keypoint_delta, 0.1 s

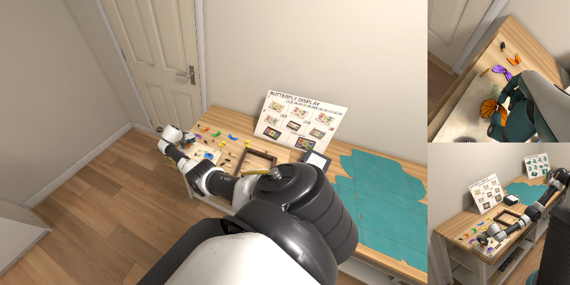R -160 698 590, 4 100 -2, 43 0 90, 8, tips 18 30 107, 18 62 108, 6 45 65, -10 42 58, -21 41 52. Base. Head -46 49. Camera 739, 0 75 66, 100 0 0

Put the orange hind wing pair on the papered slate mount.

R497503503511500503503500488t500503498i501495498m500500500r500500500l500500500 B500500500
